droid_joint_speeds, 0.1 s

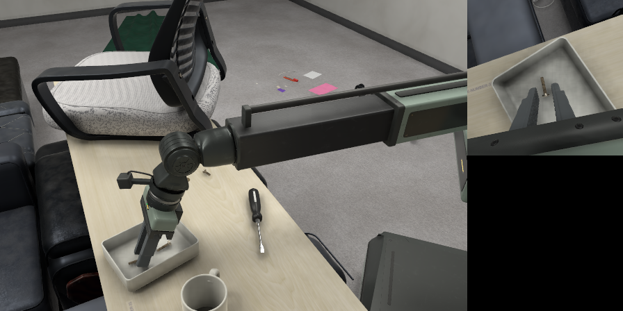R joints -39 309 0 -67 0, 773 581 22, 30 24 -92, 63 -78 0, 24. Torso joints 508. Camera 384 1069 693, 29 -77 -57, -94 -35 0

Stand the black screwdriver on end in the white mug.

[0.00, -0.001, 0.00, 0.01, 0.00, 0.78, 0.071]
